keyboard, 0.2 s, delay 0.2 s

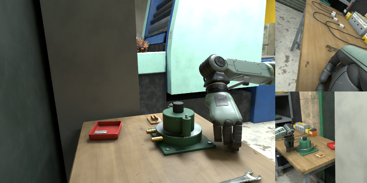R 265 293 508, 10 99 -2, -24 0 -97, 0, tips 23 41 128, 24 68 130, 8 53 77, -14 50 69. Camera 1110, -1 21 98, 100 5 0

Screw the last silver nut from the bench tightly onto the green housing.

> r10
